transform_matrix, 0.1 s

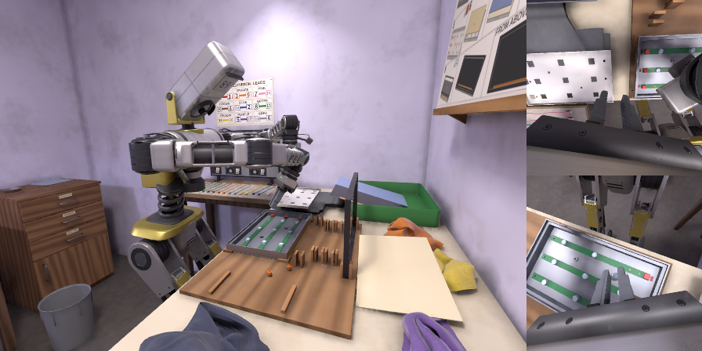R 310 108 96, -46 -25 -85, -47 88 0, 14. L 349 271 194, -1 0 -100, -36 -93 0, 24. Base. Camera 550 -805 401, -28 94 -20, 96 28 -4
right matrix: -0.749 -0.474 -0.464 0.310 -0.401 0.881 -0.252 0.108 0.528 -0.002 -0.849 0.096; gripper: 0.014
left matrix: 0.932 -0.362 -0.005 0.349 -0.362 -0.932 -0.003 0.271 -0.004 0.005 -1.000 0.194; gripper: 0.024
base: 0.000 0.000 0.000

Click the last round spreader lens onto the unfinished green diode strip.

right matrix: -0.802 -0.330 -0.498 0.296 -0.279 0.944 -0.176 0.120 0.528 -0.002 -0.849 0.088; gripper: 0.000
